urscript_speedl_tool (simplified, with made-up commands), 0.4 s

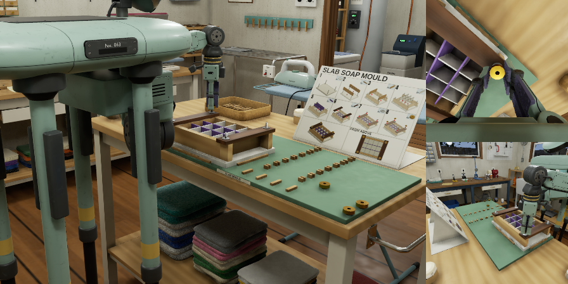R 0 381 1649, 0 100 0, 12 0 99, 27. Base. Camera 1354, 0 31 95, 100 -1 0

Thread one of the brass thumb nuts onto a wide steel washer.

speedl(in_tool([0.000, 0.000, 0.021, -0.01, -0.01, 0.49]), a=5)
rq_move(218)
set_base([0.000, 0.000, 0.000])
